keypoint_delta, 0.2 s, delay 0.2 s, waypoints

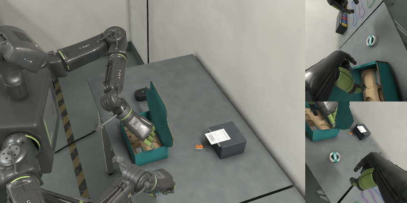R 12 1033 695, 0 100 0, 71 0 70, 9, tips 15 30 125, 15 64 125, 6 44 74, -10 40 66, -21 39 60. L -32 1060 946, 28 92 29, -70 -1 71, 43, tips 15 -7 125, 15 -86 125, 6 -44 74, -10 -40 66, -21 -39 60. Base. Camera 1165, 0 67 74, 100 0 0

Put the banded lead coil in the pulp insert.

R499499501498501496504501502t500499500i500500500m500500500r500500500l500500500 L501502468543495488509494475t500500500i500500500m500500499r500500500l500500500 B500499500
